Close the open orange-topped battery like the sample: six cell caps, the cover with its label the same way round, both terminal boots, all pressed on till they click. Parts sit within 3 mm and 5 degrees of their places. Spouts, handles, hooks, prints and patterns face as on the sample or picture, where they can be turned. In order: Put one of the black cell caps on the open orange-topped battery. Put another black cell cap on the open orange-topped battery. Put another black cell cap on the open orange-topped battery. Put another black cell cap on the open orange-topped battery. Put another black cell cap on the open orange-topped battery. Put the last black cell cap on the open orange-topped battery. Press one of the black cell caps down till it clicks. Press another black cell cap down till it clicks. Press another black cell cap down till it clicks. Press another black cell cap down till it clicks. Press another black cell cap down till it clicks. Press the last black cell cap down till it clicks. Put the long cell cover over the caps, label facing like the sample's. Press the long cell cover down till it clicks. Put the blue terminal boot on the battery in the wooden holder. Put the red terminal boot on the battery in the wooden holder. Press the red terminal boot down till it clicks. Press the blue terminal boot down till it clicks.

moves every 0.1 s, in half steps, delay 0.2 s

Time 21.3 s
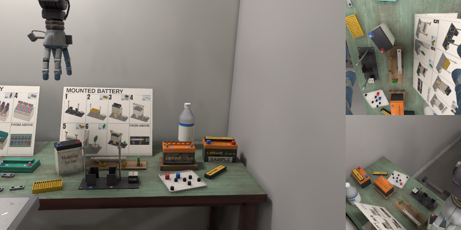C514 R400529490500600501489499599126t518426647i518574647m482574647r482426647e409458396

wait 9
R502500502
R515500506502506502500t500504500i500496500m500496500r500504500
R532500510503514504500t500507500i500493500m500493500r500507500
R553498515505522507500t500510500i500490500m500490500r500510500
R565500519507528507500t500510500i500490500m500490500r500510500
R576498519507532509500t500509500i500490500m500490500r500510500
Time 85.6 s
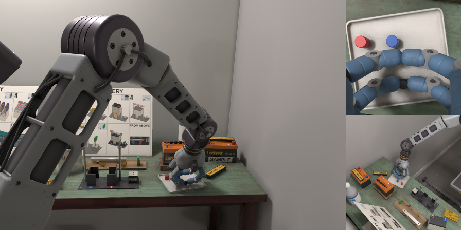C514 R514609456489590542597500524000t518492630i518505630m482512631r482488630e471503367

R484460541502538500500
R484460541502538500500
R482458543500538500500
R480458545500540500500
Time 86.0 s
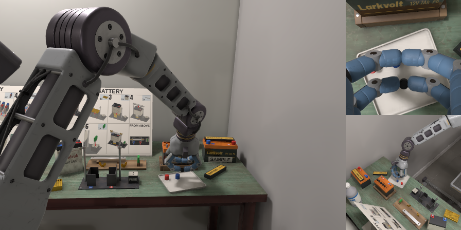C514 R512600463500590544600500501000t518492630i518505630m482512631r482488631e466501366

R481458547500540500500
R479460550502540498500
R481464547502538498500
R480470543502538500500
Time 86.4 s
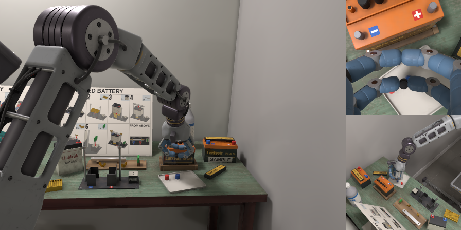C514 R508592473511590543597500474000t518492630i518505630m482512631r482488631e460500368

R482476541500540500500
R482482541500540500500
R483490539500540500500
R483496539502540500500
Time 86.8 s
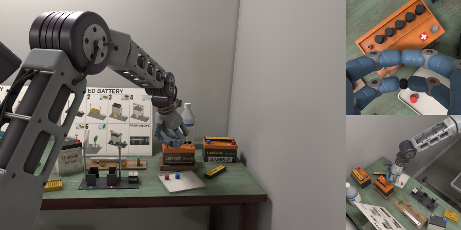C514 R505586482523589538586500449000t518492630i518505630m482512631r482488631e456502373

R476500546502538498500
R475506548500536498500
R483512535500530500500
R492510517502522500500
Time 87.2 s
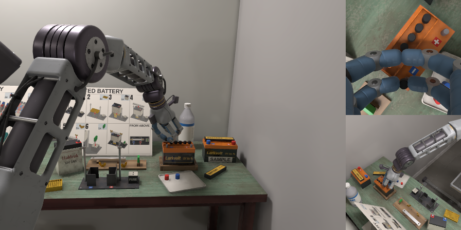C514 R501585490533589531569500428000t518492630i518505630m482512631r482488631e453507381

R497504507
Rt500501499i500498499
R500500500500500500500
hold
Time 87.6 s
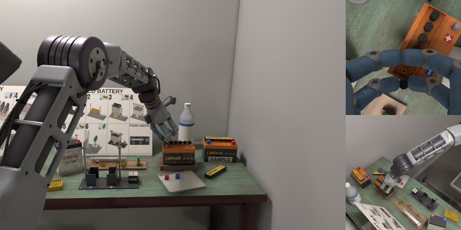C514 R499586494537589527559500419000t518492630i518505630m482512631r482488631e452511387

R504502501
R511504506500502500500
R516506510500504500500
R514506510
R509506507
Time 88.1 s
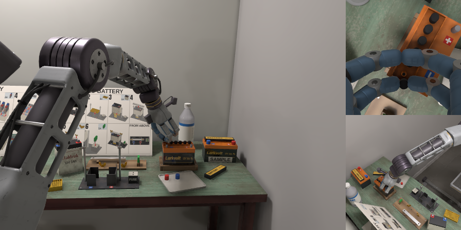C514 R501587495537589527558500419000t518492630i518505630m482512631r482488631e452512388

R505506503
R500506500
R500508498t500502499
R500508500
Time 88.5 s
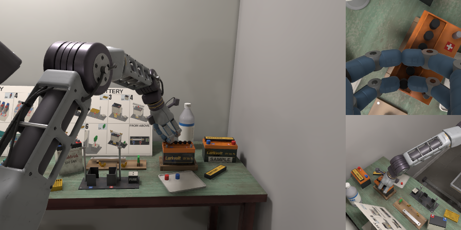C514 R502588496537589527558500418000t518492630i518505630m482512631r482488631e453514390

R500508500
R500506500
R500504500t500501499
hold
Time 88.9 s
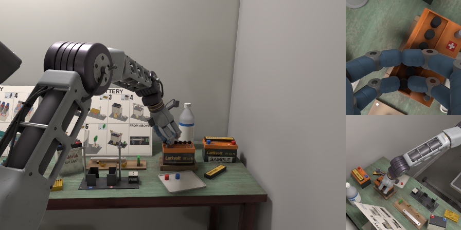C514 R502590496537589527558500418000t518492630i518505630m482512631r482488631e453514390

hold
R500500500
Rt500500499i500500499m500497499r500502499
R500498500t500497500i500504500m500500499r500500499
Rt500494501i500508501m500502500r500498500
Rt500494501i500509501m500502500r500498500
R500498500m500502500r500498500
